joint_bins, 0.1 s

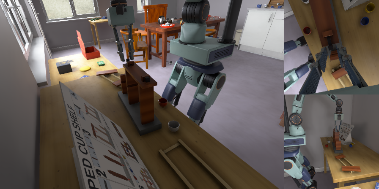R joints -14 15 -20 115 20 52 81, 454 20 247, 3 17 -98, 99 -15 1, 28. Torso joints 382. Base. Camera 738 610 459, -43 -73 -54, -84 54 -5

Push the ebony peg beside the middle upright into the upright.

128 126 131 129 124 125 112 126 128 128 128 128
